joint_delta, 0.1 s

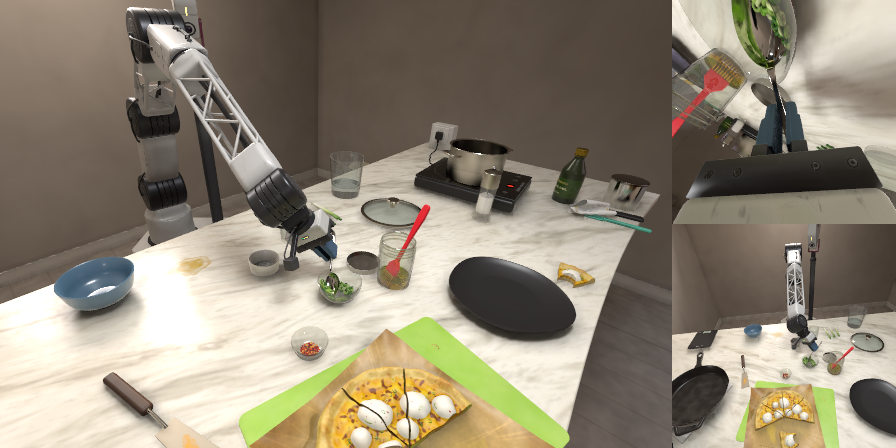R joints -38 19 15 86 45 51 24, 702 673 65, -15 59 -79, -25 -80 -55, 9. Camera 1361 640 508, -87 6 -49, 5 100 3

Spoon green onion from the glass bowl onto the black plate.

R492521482476372562524491
